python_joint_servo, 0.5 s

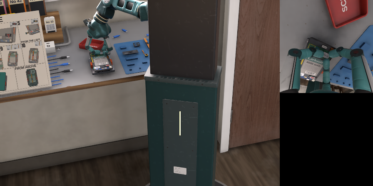R joints -62 21 69 32 -68 118, 252 421 25, 3 -3 -100, 45 -89 4, 16, tips 0 -16 136, 14 8 137, -14 8 137. Torso joints 821. Base. Camera -1395 -237 979, 80 24 -55, 26 -96 -5
arm.servo_j([-1.076, 0.360, 1.197, 0.564, -1.190, 2.065])
arm.gripper.move(0.016)
arm.move_thumb(0.000, -0.016, 0.136)
arm.move_index(0.014, 0.008, 0.137)
arm.move_middle(-0.014, 0.008, 0.137)
torso.move(0.821)
base.move(0.000, 0.000, 0.000)

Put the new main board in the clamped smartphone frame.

arm.servo_j([-1.071, 0.369, 1.178, 0.569, -1.186, 2.056])
arm.gripper.move(0.001)
arm.move_thumb(0.000, -0.013, 0.134)
arm.move_index(0.007, 0.004, 0.132)
arm.move_middle(-0.007, 0.003, 0.131)
